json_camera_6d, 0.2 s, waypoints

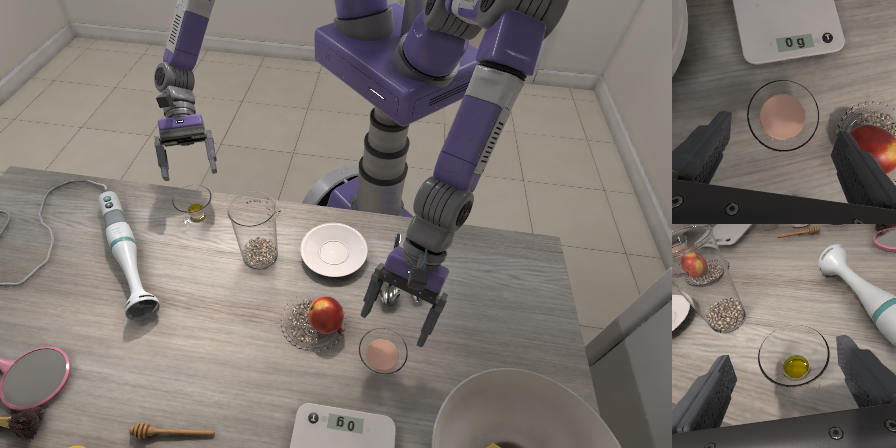R -329 -120 983, 21 97 -15, -97 18 -18, 94. L 100 168 745, -28 89 36, -87 -40 30, 94. Camera 799, 2 -64 -77
{"right": {"position": [-0.329, -0.120, 0.983], "rotation": [0.145, -0.187, -0.972, -0.967, 0.180, -0.179], "gripper": 0.094}, "left": {"position": [0.100, 0.168, 0.745], "rotation": [-0.411, 0.226, -0.883, -0.867, -0.397, 0.302], "gripper": 0.094}}

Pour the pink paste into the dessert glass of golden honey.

{"right": {"position": [-0.329, -0.120, 0.983], "rotation": [0.145, -0.187, -0.972, -0.967, 0.181, -0.179], "gripper": 0.094}, "left": {"position": [0.101, 0.168, 0.744], "rotation": [-0.411, 0.223, -0.884, -0.867, -0.396, 0.303], "gripper": 0.094}}
